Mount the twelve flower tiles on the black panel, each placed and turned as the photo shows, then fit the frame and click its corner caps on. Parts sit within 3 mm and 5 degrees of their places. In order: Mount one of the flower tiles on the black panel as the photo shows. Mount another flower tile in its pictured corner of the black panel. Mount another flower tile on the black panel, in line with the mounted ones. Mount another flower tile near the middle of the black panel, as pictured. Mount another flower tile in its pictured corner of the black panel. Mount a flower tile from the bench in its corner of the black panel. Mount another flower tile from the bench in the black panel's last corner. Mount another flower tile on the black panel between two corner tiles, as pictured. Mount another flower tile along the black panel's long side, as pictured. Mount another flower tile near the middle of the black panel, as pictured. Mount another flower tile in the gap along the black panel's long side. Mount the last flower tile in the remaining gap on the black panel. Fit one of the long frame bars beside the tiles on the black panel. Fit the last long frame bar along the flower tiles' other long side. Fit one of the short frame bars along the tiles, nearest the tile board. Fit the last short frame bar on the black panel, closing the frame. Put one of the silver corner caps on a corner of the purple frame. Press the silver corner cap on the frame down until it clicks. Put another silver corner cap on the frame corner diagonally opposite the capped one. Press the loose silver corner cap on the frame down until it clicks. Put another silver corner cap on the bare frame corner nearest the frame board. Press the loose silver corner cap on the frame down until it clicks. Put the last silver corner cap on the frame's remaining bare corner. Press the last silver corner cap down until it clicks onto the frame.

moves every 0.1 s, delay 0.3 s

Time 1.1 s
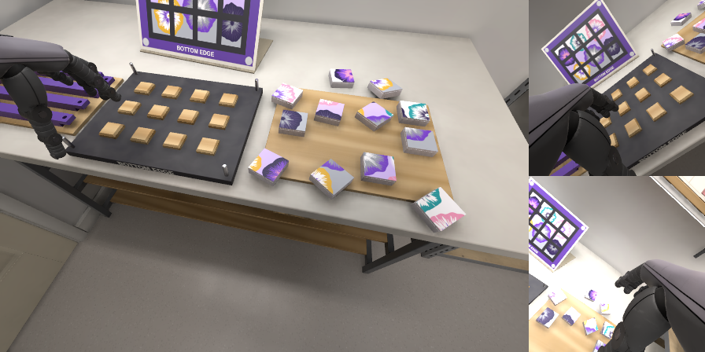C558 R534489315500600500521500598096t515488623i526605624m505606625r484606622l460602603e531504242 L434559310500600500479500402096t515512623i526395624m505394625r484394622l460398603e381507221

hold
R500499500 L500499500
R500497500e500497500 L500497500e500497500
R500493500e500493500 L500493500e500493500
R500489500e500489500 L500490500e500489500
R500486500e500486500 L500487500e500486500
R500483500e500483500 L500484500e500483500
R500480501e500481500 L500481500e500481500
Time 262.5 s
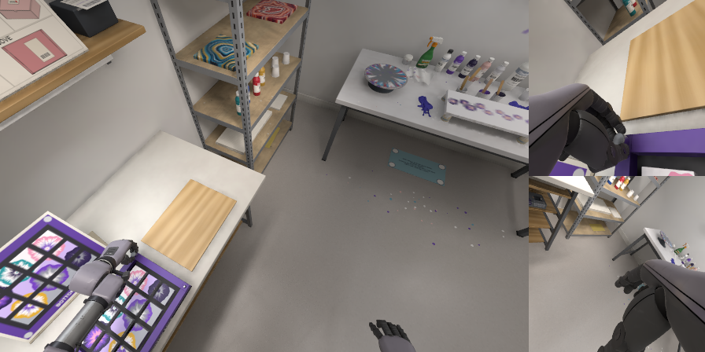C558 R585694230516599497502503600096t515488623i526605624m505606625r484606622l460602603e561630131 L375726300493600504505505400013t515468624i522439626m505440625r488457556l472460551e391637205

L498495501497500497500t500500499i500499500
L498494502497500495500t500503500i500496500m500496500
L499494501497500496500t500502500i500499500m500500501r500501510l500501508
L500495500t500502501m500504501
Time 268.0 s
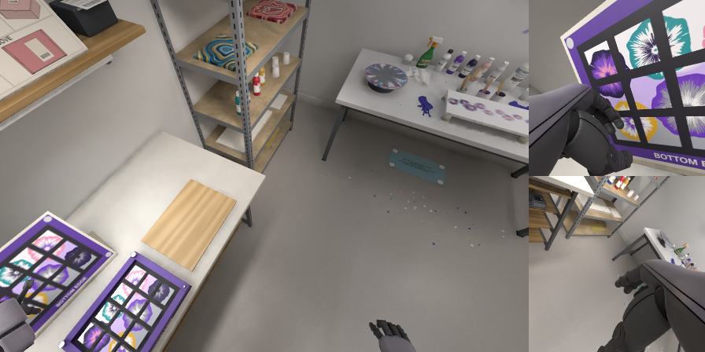C558 R585694230516599497502503600096t515488623i526605624m505606625r484606622l460602603e561630131 L315708251496600504600504506031t515476624i523430625m505430625r489460566l473462560e365601199

B476493535
B467490548
B460487559
B454484568
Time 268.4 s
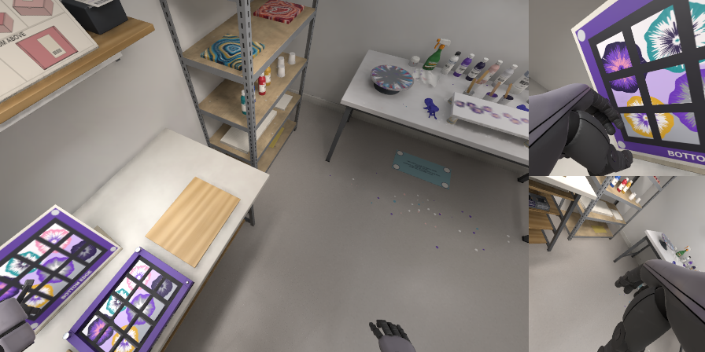C557 R576696234516599497500503600096t515488623i526605624m505606625r484606622l460602603e554632134 L307710251496600504600504508031t515476624i523430625m505430625r489460566l473462560e356603200

B451483574
B450483575
B451483573
B454484568
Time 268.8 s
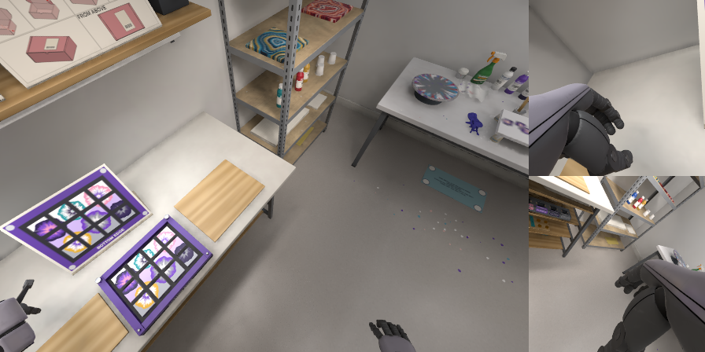C557 R582694228516599497497503600096t515488623i526605624m505606625r484606622l460602603e563629127 L312708235496600503599504511031t515476624i523430625m505430625r489460566l473462560e363601187

B459486561
B466489550
B476493536
B486496522
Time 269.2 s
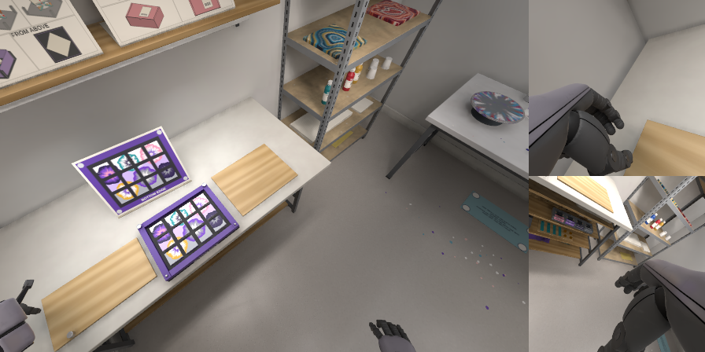C558 R582692225516599497498503600096t515488623i526605624m505606625r484606622l460602603e562627124 L312706236496600504599504509031t515476624i523430625m505430625r489460566l473462560e363598187

hold
hold
hold
hold
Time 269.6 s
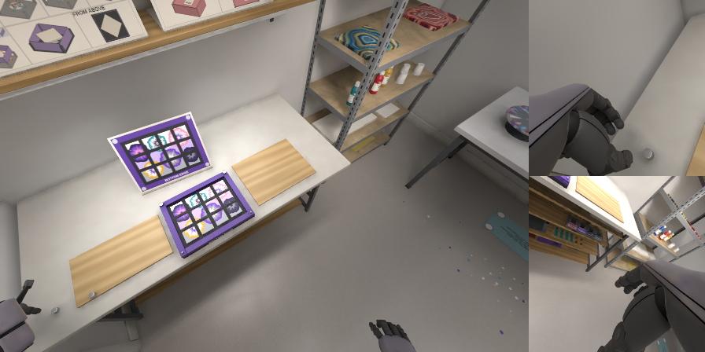C558 R576692228516599497503503600096t515488623i526605624m505606625r484606622l460602603e552627129 L307706251496600504600504505031t515476624i523430625m505430625r489460566l473462560e355598200

hold
hold
L500505500
L499511500
L500520500
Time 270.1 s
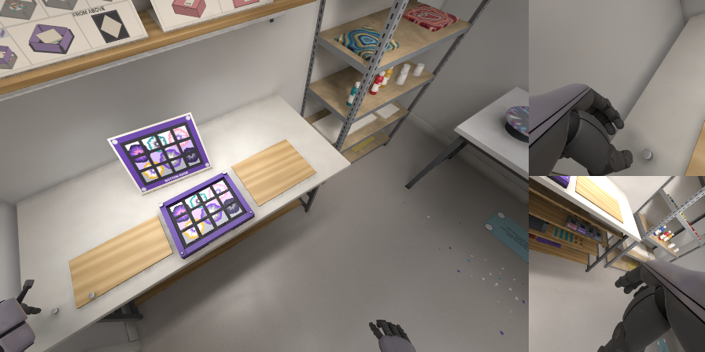C558 R576692229516599497503503600096t515488623i526605624m505606625r484606622l460602603e552627129 L307706253496600504600504505031t515476624i523430625m505430625r489460566l473462560e355599200

L500527500500500501500
L501530500
L500528500
L500521500
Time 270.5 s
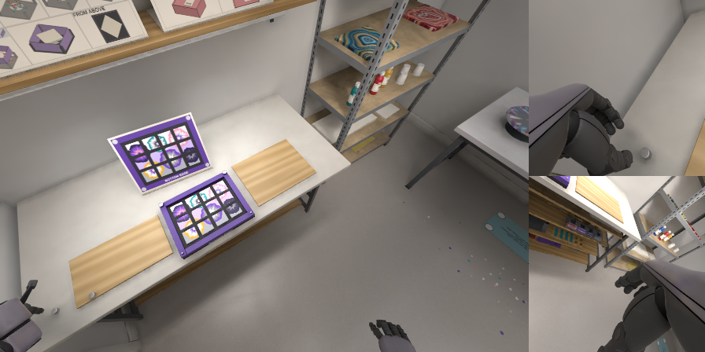C558 R576692229516599497503503600096t515488623i526605624m505606625r484606622l460602603e551627129 L307712253496600504600504505031t515476624i523430625m505430625r489460566l473462560e362611198

L500514500
L500507500
hold
hold
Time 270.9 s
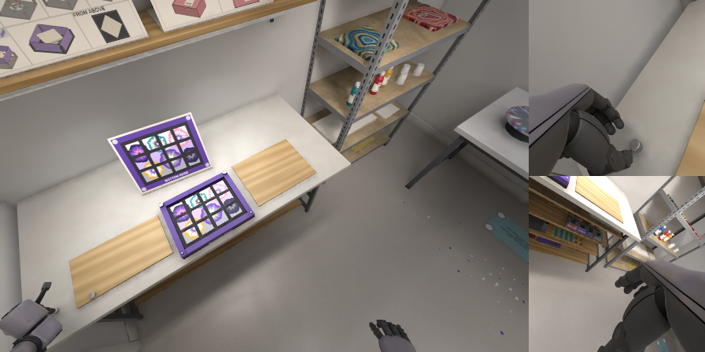C558 R576692229516599497503503600096t515488623i526605624m505606625r484606622l460602603e551627129 L307723253495600504600504505031t515476624i523430625m505430625r489460566l473462560e370623200

hold
hold
L495510501
L492520501499500500500
L495522501
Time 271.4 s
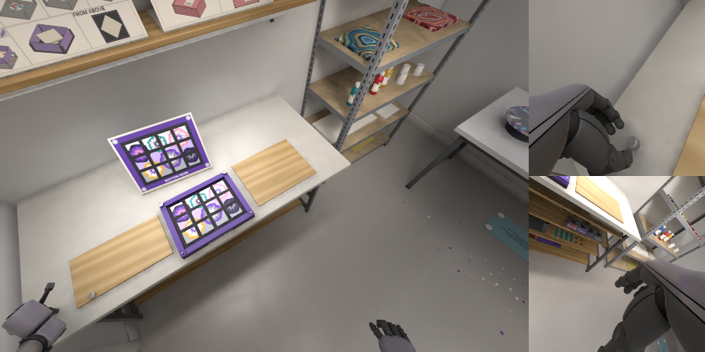C558 R576692229516599497503503600096t515488623i526605624m505606625r484606622l460602603e552627129 L307724253495600504600505505031t515476624i523430625m505430625r489460566l473462560e371624201

L498517501t500498500i500501500m500501500
L499511500t500494500i500505500m500505500
L500508500t500491500i499508500m500508500
L500504500t500489500i499510500m500511500
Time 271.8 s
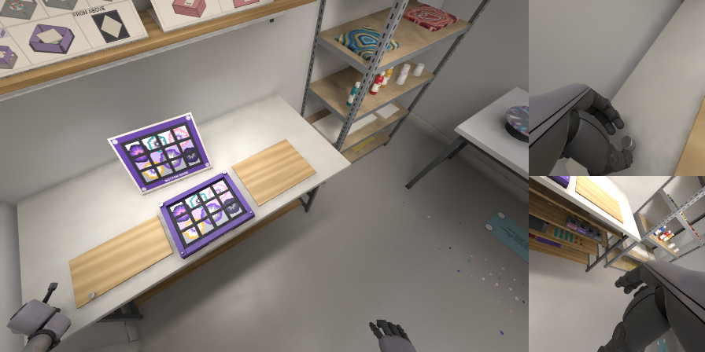C558 R576692229516599497503503600096t515488623i526605624m505606625r484606622l460602603e551627129 L305731253496600503600504505031t515476624i523430625m505430625r489460566l473462560e377632209

Lt500498500i500501500m500501500
Lt500493498i500503499m500502499r500500498l500500499
Lt501486494i500507497m500504497r500500497l500500497
Lt502482493i499510496m500508496
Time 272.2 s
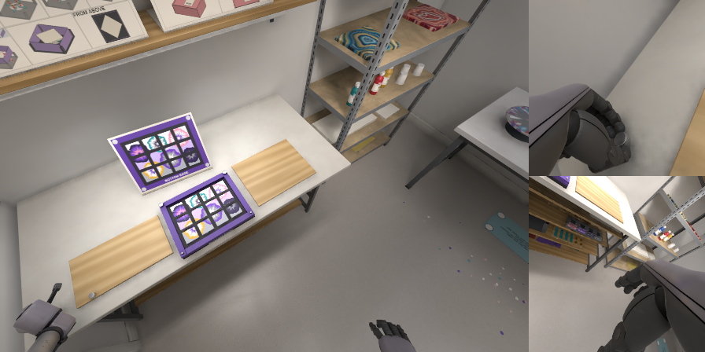C558 R576692229516599497503503600096t515488623i526605624m505606625r484606622l460602603e551627129 L305734253495600503600505505015t515468625i522437626m505439625r489460566l473462560e379634212

Lt502487496i499509497m500505498r500500497
Lt502490498r500500497l500500498
Ll500500498
Lt502490497i499508498r500500497l500500498
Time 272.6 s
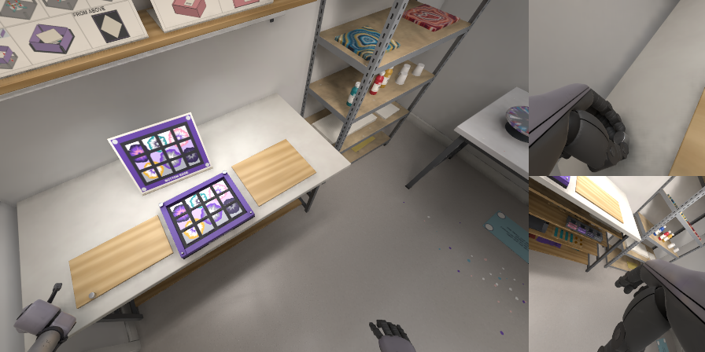C558 R576692229516599497503503600096t515488623i526605624m505606625r484606622l460602603e552627129 L305734253495600503600505505011t515465623i522437625m505439624r489460563l473462557e379634212

L500497500t502489496m500503499l500500498
L500494500r500499497l500499498
L500489499
L502483501500501500500r500499498l500499498
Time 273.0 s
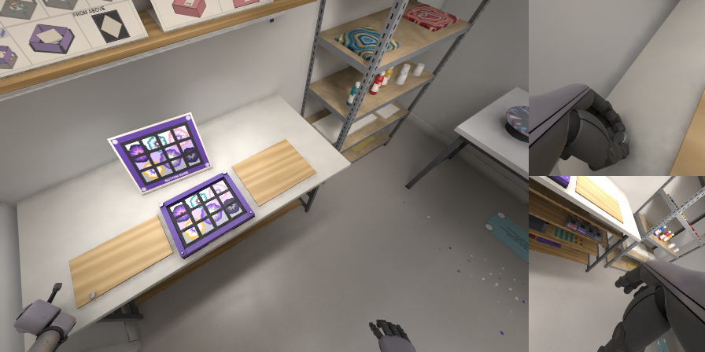C558 R576692229516599497503503600096t515488623i526605624m505606625r484606622l460602603e552627129 L305733253495600503600505505012t515466624i522437625m505440624r489460560l473462555e379634211

L510474504500503500500
L521469510500506499500t501489496i499509497m500504498r500499498l500499498
L538471516500510499500t501487495i499510497m500505498
L551479522500514498500t502485495i499511497m500506498r500499499
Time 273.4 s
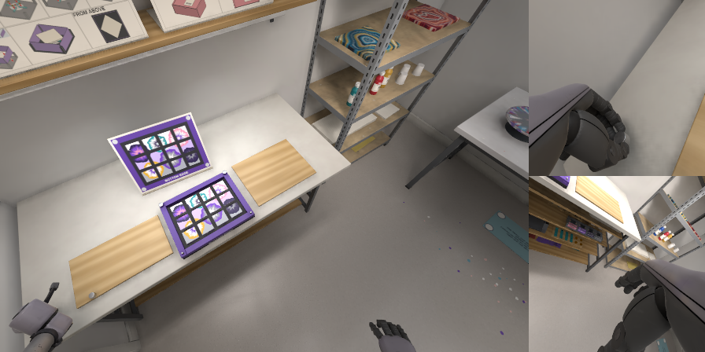C558 R576692228516599497503503600096t515488623i526605624m505606625r484606622l460602603e552627129 L305728254495600503600505504012t515465624i522437625m505440624r488459557l473461552e373627203

L559489525500516498500t502484495r500499500
L563496528500518498500m500506498
L565500528500518499500i499511496
L563501528500518499500
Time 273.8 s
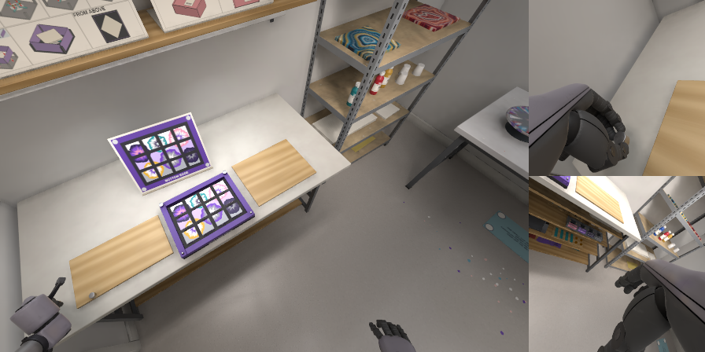C558 R576692228516599497503503600096t515488623i526605624m505606625r484606622l460602603e552627129 L322717261496600503599504488011t515465623i522438625m505440624r488458556l472460551e367617195

L563501528500518499500
L562500528499517499500
L563500528499517498500t502486495i499509497m500505498
L562500527500517498500t502489497i499508498m500503499
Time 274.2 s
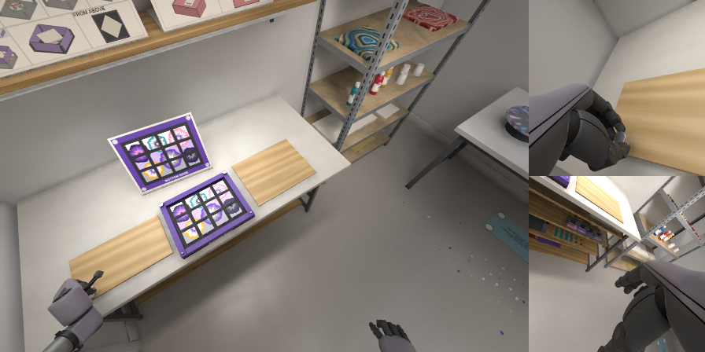C558 R576692228516599497503503600096t515488623i526605624m505606625r484606622l460602603e551627129 L349716272498600504593503463011t515465624i522438625m505440624r488457556l472460551e376627191

L561501527500517499500t502488496m500504498
L561501527499517499500t502489496
L562500527499518499500
L560499526500517499500t502489497
